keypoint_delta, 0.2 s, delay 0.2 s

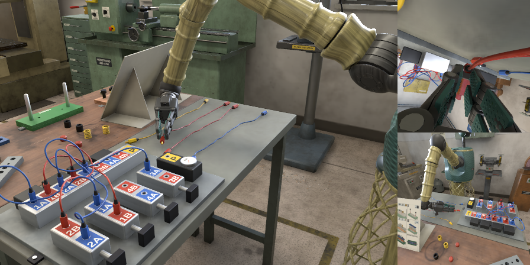R -129 489 1069, -6 36 -93, 100 1 -6, 14. Camera 548, 0 42 91, 100 1 0

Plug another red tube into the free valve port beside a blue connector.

R481431468541559529512559536
